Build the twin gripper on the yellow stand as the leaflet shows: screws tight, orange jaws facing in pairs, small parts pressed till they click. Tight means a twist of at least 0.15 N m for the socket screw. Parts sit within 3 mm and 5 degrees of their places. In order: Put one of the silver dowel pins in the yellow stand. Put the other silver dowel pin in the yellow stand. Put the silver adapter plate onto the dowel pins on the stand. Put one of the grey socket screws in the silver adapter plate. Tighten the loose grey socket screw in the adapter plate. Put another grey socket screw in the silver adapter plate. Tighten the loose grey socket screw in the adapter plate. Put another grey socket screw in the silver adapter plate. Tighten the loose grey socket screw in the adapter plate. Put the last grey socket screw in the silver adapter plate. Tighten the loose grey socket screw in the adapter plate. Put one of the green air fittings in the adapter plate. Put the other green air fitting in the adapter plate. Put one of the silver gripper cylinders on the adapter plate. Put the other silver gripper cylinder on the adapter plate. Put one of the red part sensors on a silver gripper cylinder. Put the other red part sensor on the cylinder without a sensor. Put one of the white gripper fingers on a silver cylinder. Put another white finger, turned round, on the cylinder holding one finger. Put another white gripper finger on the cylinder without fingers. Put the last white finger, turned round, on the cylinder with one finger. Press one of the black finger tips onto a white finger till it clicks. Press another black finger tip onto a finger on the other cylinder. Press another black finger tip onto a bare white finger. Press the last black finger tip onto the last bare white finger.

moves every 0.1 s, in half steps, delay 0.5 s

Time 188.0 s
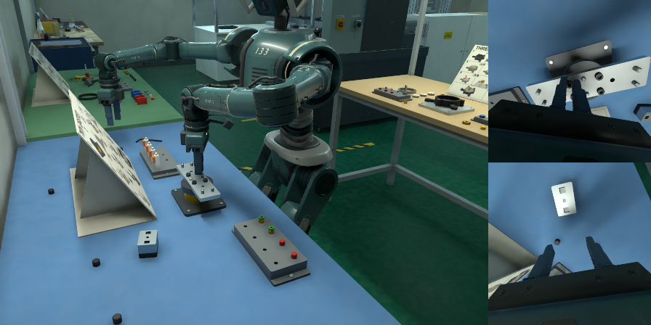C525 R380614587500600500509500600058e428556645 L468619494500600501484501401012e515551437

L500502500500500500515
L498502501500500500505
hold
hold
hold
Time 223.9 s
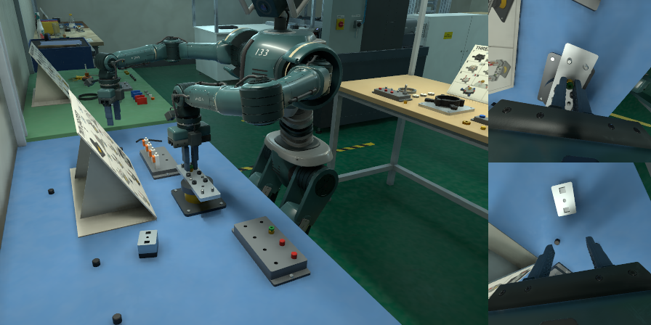C525 R380614587500600500509500600058e428556645 L462618498500600500585500553013e508552440

hold
hold
hold
L501494498499500498515
L501494498499500498508
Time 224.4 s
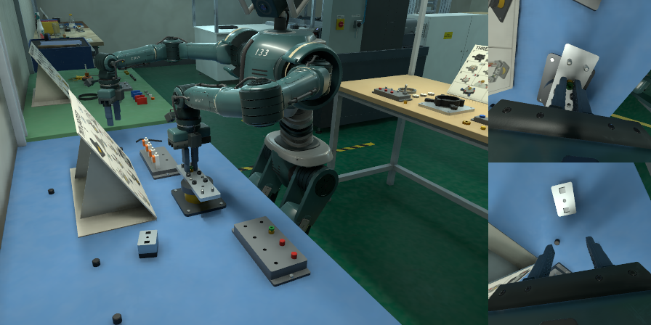C525 R380614587500600500509500600058e428556645 L462619498500600500585500553013e508552440

hold
hold
hold
hold
hold
hold
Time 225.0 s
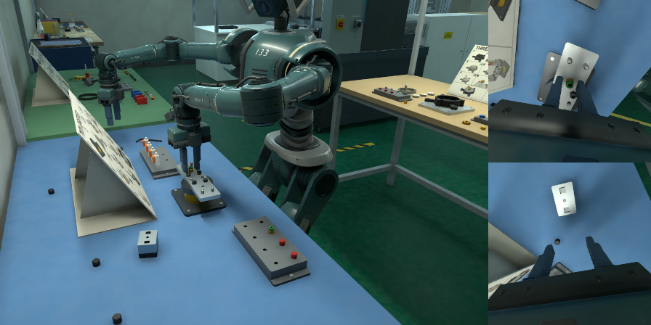C525 R380613587500600500509500600058e428556645 L462618498500600500585500553026e509552440

L500498500
L500486500
L502474499
L509466489
L522466477500500500506
L542476452
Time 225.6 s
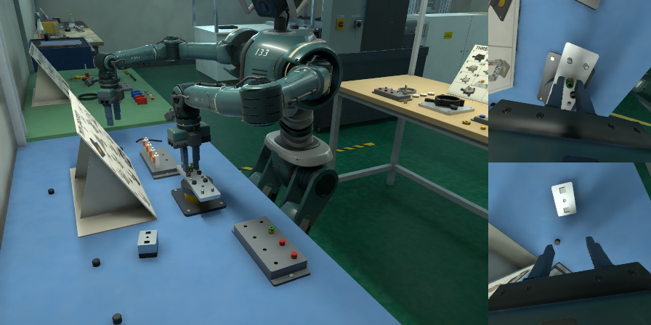C525 R380614587500600500509500600058e428556645 L462618498500600500585500553021e508552440

L561488432
L573500422e616502463
L575508417500500500500e625506473
L575510417e631510484
L577510416e632514496
